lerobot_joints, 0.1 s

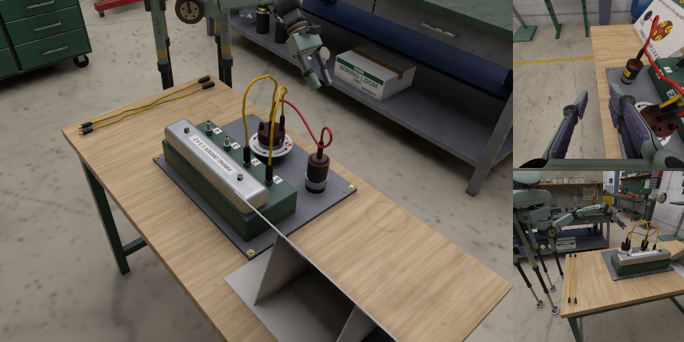R joints -83 99 76 99 -69 -66 135, 815 340 221, 69 29 -67, 39 -92 0, 36. Torso joints 619. Base. Camera 1867 -32 864, -73 13 -67, 17 99 1
{"j1.pos": -83.0, "j2.pos": 98.7, "j3.pos": 75.6, "j4.pos": 99.0, "j5.pos": -68.9, "j6.pos": -66.3, "j7.pos": 135.4, "grip.pos": 30, "t1.pos": 618.5, "forward.pos": 0.0, "left.pos": 0.0, "turn_left.pos": 0.0}

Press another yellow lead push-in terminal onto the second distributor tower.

{"j1.pos": -82.9, "j2.pos": 99.2, "j3.pos": 75.6, "j4.pos": 99.7, "j5.pos": -68.9, "j6.pos": -67.4, "j7.pos": 134.0, "grip.pos": 30, "t1.pos": 618.6, "forward.pos": 0.0, "left.pos": 0.2, "turn_left.pos": 0.0}
